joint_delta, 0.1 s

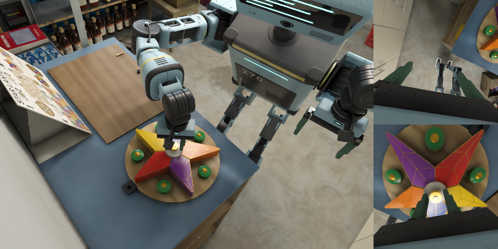R joints 129 24 -92 88 -84 91 -153, 553 -101 74, 0 0 -100, 59 -81 0, 37. L joints 157 57 -90 122 -58 104 -111, 376 251 238, 0 0 -100, 0 -100 0, 110. Torso joints 326. Base. Camera 934 151 784, -53 -30 -79, -59 80 9

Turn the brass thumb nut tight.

R500500500500500500500463 B500500500
